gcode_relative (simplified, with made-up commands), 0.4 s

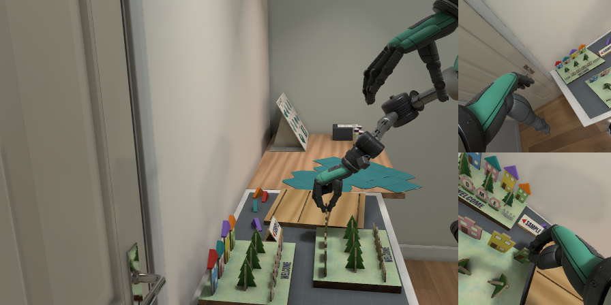R 475 -36 114, 7 0 -100, 100 -3 7, 0, tips 15 39 124, 24 53 126, 6 54 125, -10 42 56, -22 42 51. L 348 430 506, 0 0 -100, -100 -1 0, 96, tips 15 12 123, 21 -106 124, 4 -106 125, -13 -107 122, -28 -104 102. Base. Camera 485 1252 621, 20 -95 -25, -98 -20 -4

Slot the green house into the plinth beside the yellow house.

T1 G91 G1 X0.4 Y-0.7 Z-7.9 A-0.1 B-1.1 C-0.5 S0.0
